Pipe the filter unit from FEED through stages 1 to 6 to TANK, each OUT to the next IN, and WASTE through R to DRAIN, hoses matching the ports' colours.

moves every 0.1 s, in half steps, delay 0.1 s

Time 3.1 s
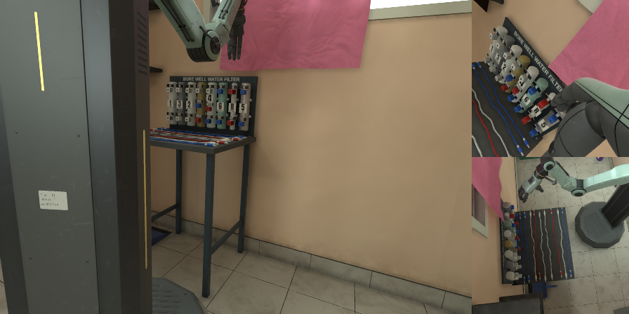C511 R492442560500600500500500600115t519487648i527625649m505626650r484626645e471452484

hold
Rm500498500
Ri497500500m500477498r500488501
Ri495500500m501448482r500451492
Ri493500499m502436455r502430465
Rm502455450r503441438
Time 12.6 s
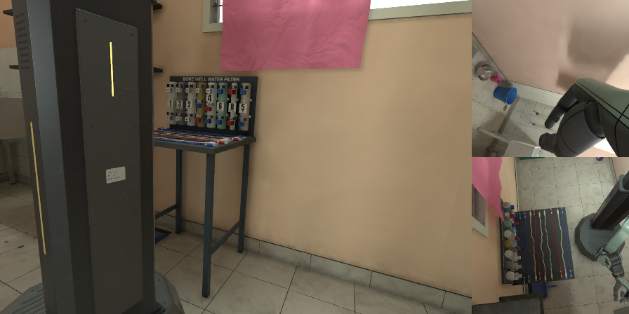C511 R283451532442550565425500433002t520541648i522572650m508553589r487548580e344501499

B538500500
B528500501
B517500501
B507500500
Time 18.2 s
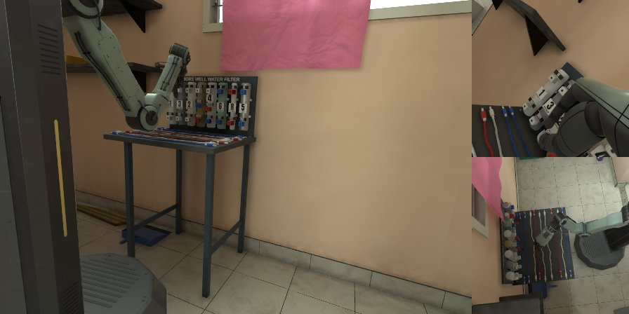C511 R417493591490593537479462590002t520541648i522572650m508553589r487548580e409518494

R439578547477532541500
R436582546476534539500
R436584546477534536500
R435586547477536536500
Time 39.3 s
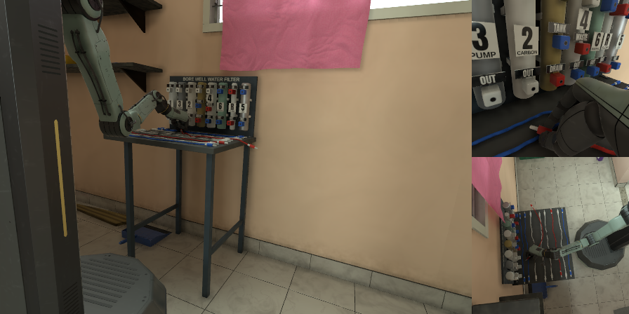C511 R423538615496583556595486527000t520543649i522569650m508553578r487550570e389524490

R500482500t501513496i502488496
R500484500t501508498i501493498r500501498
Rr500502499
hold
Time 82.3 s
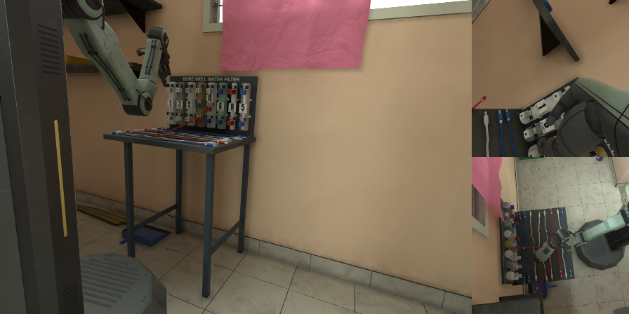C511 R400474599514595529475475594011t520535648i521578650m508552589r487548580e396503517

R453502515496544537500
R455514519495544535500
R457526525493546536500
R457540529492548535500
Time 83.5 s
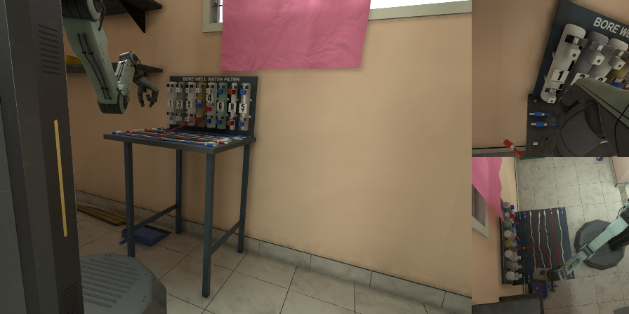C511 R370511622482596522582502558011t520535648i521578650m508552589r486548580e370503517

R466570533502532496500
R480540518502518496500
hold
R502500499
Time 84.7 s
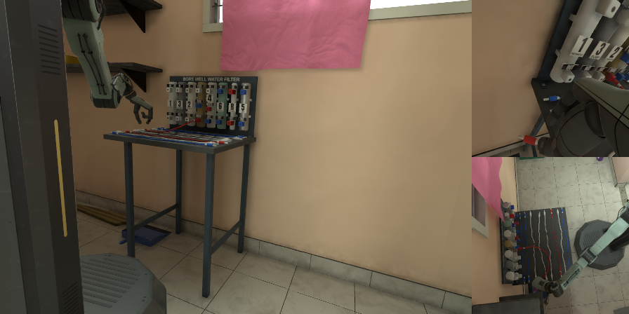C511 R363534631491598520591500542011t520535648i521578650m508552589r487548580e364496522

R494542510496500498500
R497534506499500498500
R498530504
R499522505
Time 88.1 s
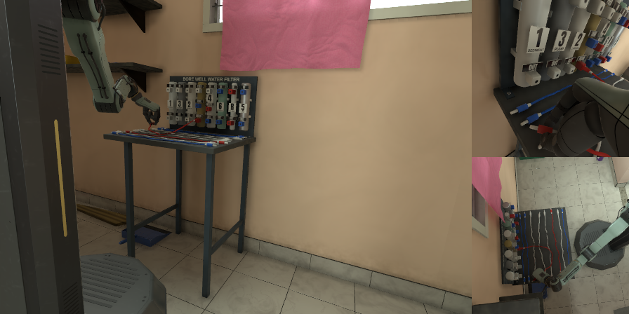C511 R386531622498594534599498510000t519542648i522569650m508554576r486551567e373507514

R612490447507518500500
R612490447507518500500
R610488446507518500500
R610488446506518499500t504518494r500501500
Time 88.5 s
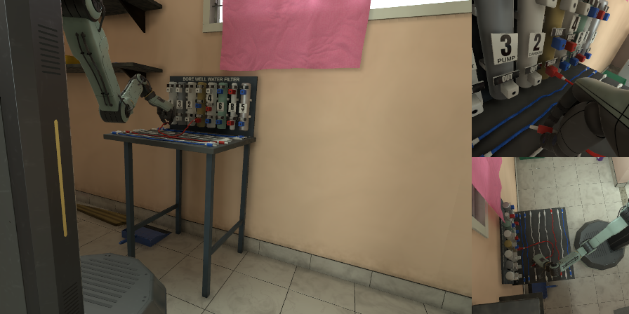C511 R410528610502592539600500497000t519542648i522569650m508554576r486551567e383514506

R608488447506518499500
R611488448506518499500
R609488449506516499500
R608488447508516498500
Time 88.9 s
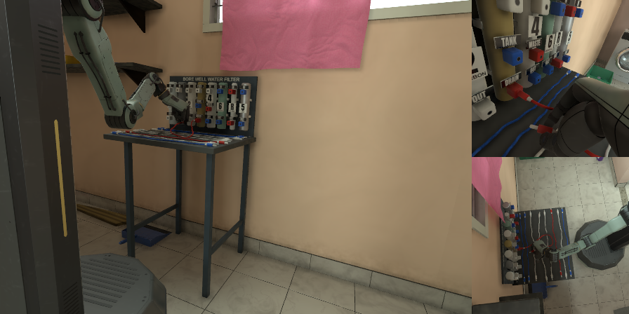C511 R434526598507590543599500484000t520542648i522569650m508554576r486552567e392518499

R608488447508518498500t502518494i502483494
R608488447508518498500
R607488450507518496500
R608490451507518496500
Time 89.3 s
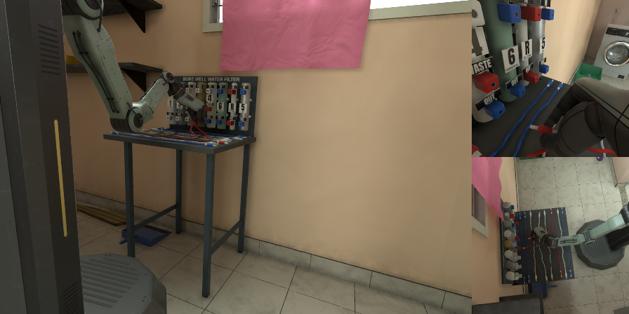C511 R458523587513587548596501472000t519542648i522569650m508554576r486552567e400520494

R605492458505516497500
R595498477505514497500
R574508513503510498500
R553514541
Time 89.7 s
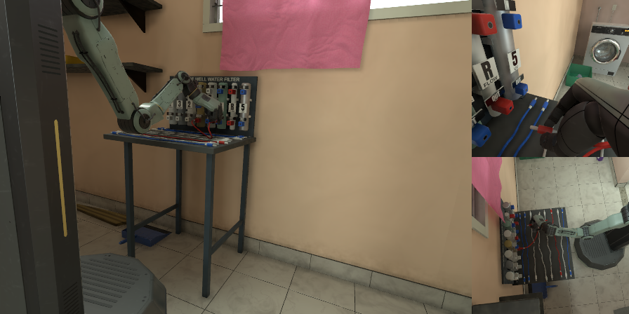C511 R480522580520585550592501461000t519542648i522569650m508554576r486552567e408519494

R535512549501502497500
R520506544
R507500524
hold
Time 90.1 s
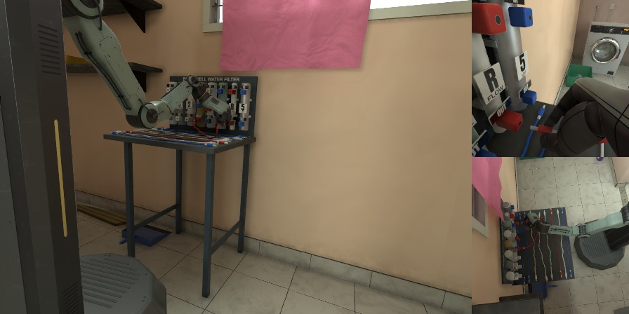C511 R488524589521584549592500460000t519542648i522569650m508554576r486552567e411514500

hold
R498500501
hold
R499500503
hold
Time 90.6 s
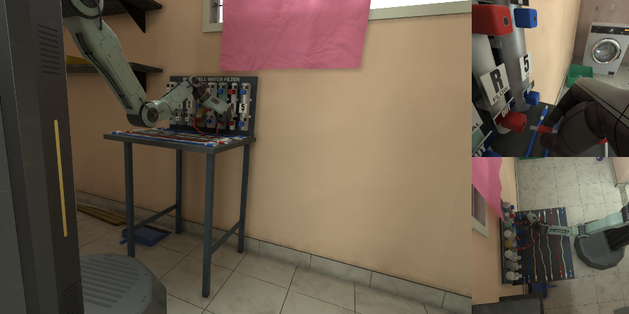C511 R487524589522584550592500460000t519542648i522569650m508554576r486552567e411514500

hold
R499500505500512500500
R500498512498522501500
R501498513498516501500
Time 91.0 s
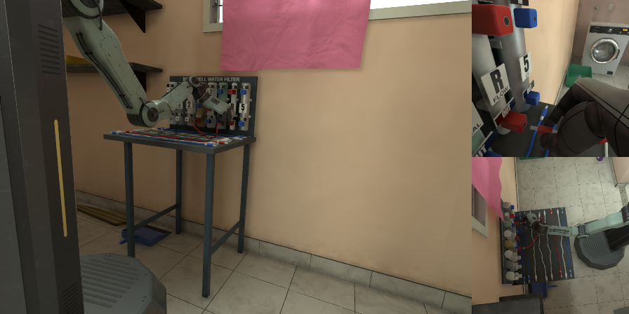C511 R487524590524584548589500455000t519542648i522569650m508554576r486552567e411512503

R502500511
R504500507
R504498507
R503500510
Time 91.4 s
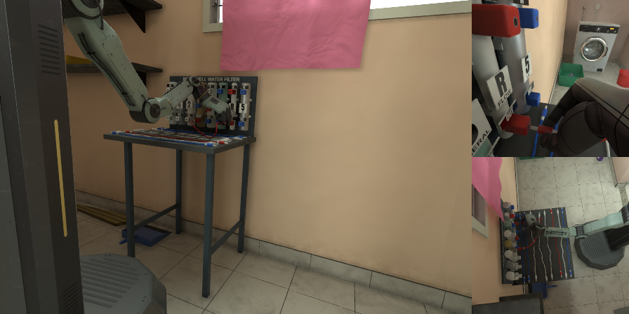C511 R488524592526585546587500450000t519542648i522569650m508554576r486552567e412510505

R503500510
R503500510
R504500511
R504500514
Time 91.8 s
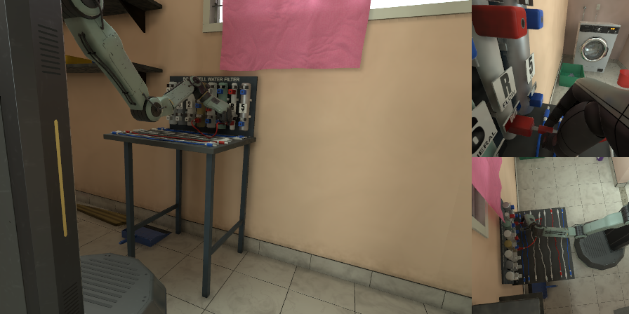C511 R489524594526585546587500450000t517543648i522569650m508554576r486552567e412508507

R503500517
hold
Rt506516495i503481493
hold
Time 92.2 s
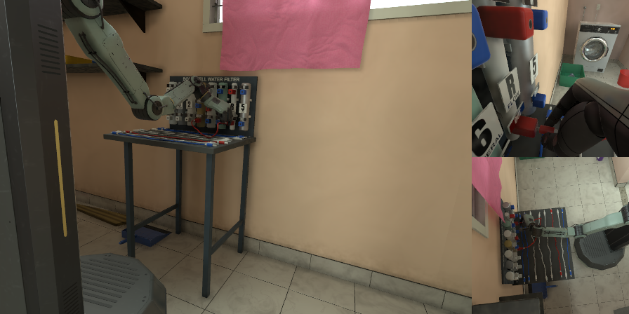C511 R490524596526585546587500450000t517544648i521570650m508554576r486552567e413507508

hold
hold
Rt505512496i503486495
Rt502504499i501495499
R499500503t500499500i500501500
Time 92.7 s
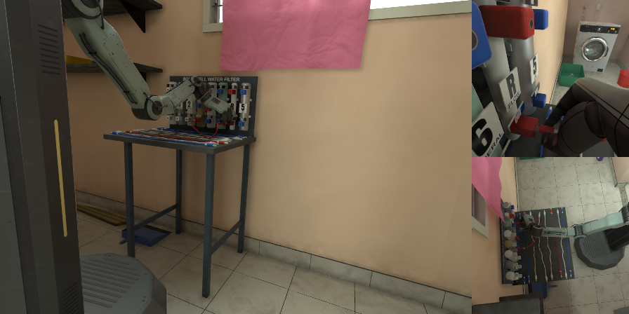C511 R489524596526585546587500450000t517543648i522570650m508554576r486552567e413507508

hold
R498502501t500499500
R498500497t500499500i500500499
R496500489500494500500t500497500i499502500
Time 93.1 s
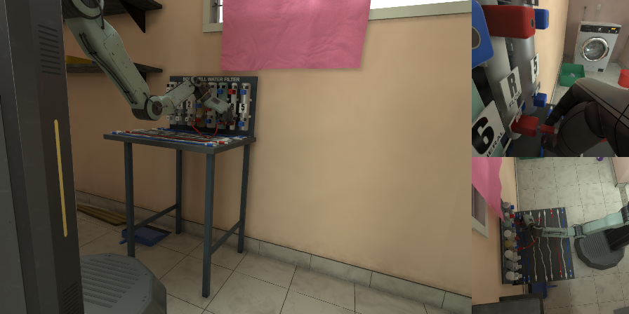C511 R489524596526585547587500451002t517542648i521572650m508554576r486552567e412508508

R496500481502488499500t500497500i499503500
R496500477502486499500t500498500
R494500478502488499500t501499501m500499505r500498504
R496500486500492500500t502499501r500497508
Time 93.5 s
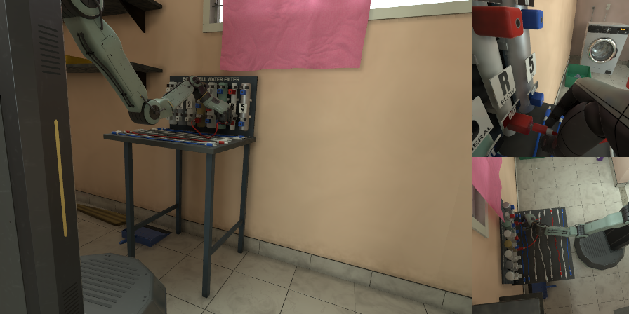C511 R488524591522584550591500459006t517539648i521575650m508553577r486552568e412513501

R500500496t502499501m500497506r500497509
Rt502499500m500500507r500499507
Rr500500505
Rt501499500m500502504r500500503
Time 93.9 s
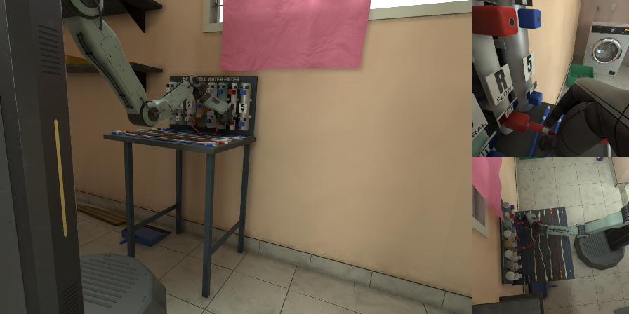C511 R488524591521584550592500460007t519538649i521575650m508552585r487549578e412513501

Rm500500503
Rm500500503
R501500497
hold
hold
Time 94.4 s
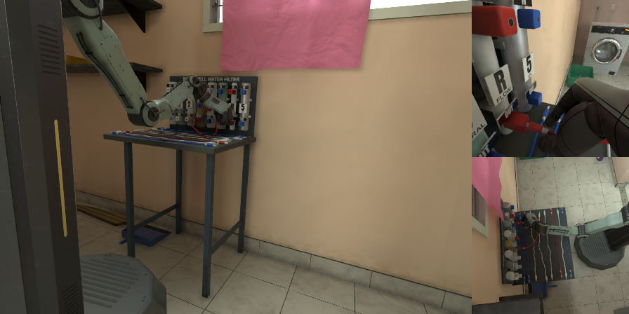C511 R488524590521584550592500460008t519537649i521575650m508552589r487549579e412513501

hold
R498496501t500504500i501495500
R497492502t500505500i501494500
Rt500505500i501494500
R499498503t500505500i501494500
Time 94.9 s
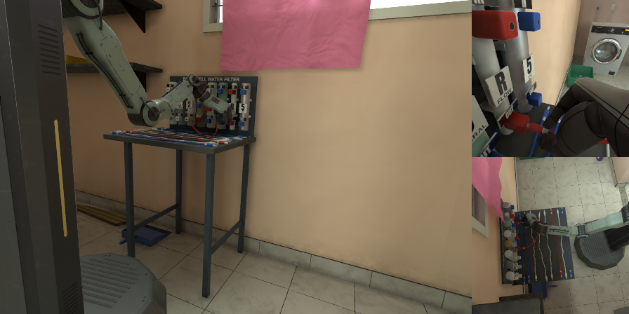C511 R487523591521584550592500460000t520542649i522570651m508552589r487549579e412513501

Rt500504500i501494500
R501500502t500505500i500499500
R500500504t501512496i502486495m500500499r500500499
R501500509t503525491i505473489m500500496r500500496
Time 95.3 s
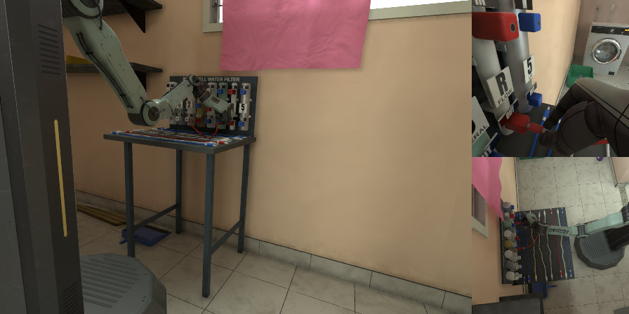C511 R488523591521584550592500460000t519545649i522568651m508552589r487549579e412513501

R500500512t505533485i507464483
R500500516m500500496r500500496
R500502521m500500496r500500497
R501502525m500500496r500500497
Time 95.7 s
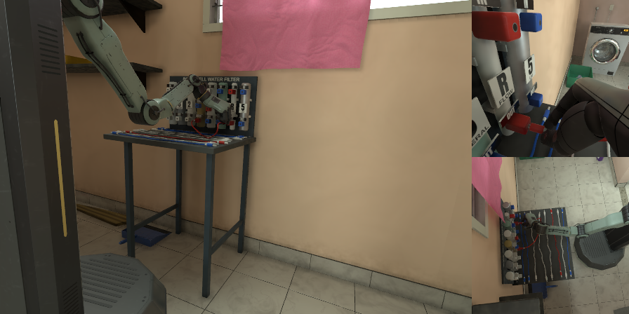C511 R488523592522584549591500459000t518547648i522567651m508553584r487549574e412512502

R501502530502498499500t505531486m500500496r500501497
R498500533m500500496r500501497
R498502533
Rm500500497r500501497
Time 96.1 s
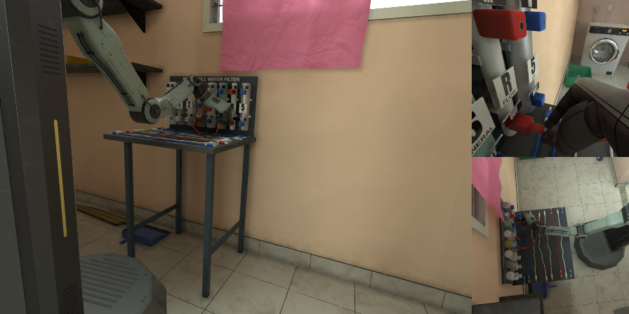C511 R488523593523585548591500458000t518547648i521568651m508553579r487550571e412511504

R496498525
Rm500501498r500501498
hold
R498500524
R500500516
